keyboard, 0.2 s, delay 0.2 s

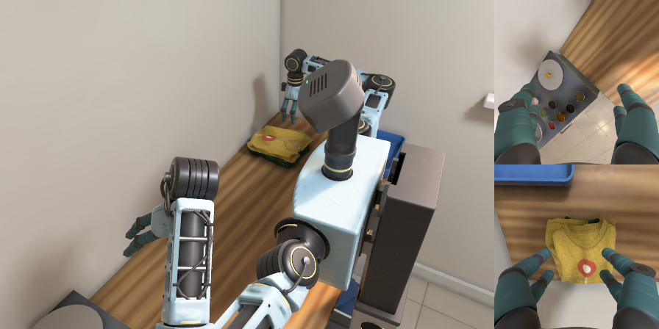R 149 797 1280, 0 100 1, -50 0 -87, 71, tips 18 -44 131, 19 44 131, -19 44 131, -19 -44 131. L -185 586 477, -39 91 16, 92 37 16, 112, tips 19 66 131, 19 -66 131, -19 -66 131, -19 67 131. Base. Camera 987, -3 63 77, 100 4 0

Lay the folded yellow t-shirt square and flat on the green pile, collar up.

R> d5 f6 w7 k1 z18
